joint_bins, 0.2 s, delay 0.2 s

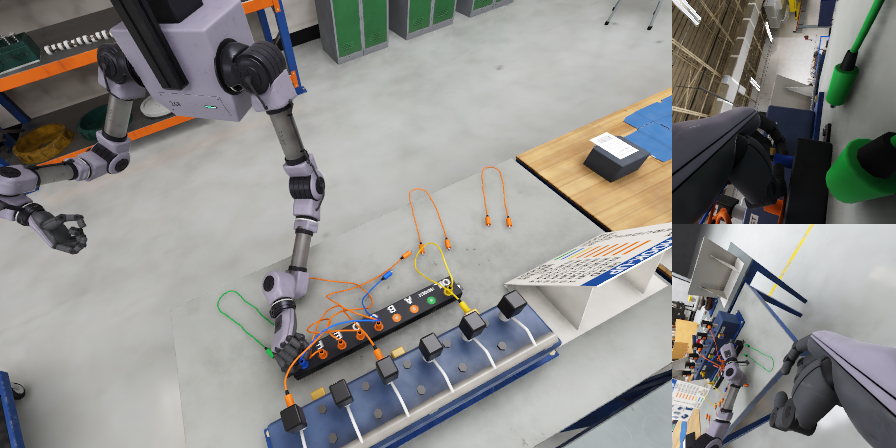R joints 20 31 108 91 -100 68, 457 -199 272, -48 86 -18, 68 24 -70, 12, tips 16 27 108, 23 66 110, 5 43 74, -11 40 66, -27 38 60. L joints 5 12 62 -105 -35 80, 563 446 49, 37 80 -47, -85 8 -53, 0, tips 8 -38 107, 22 -56 110, 5 -45 63, -12 -43 56, -28 -40 51. Torso joints 500. Base. Camera 699 696 893, -54 -30 -79, -32 94 -13

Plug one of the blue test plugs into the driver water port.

128 128 128 128 128 128 33 128 128 128 128 128 128 128 128 128 128 128 128 128 128 128 128 127 129 132 128 122 11 126 141 134 130 113 134 128 128 133 128 129 132 128 129 131 128 128 128 128
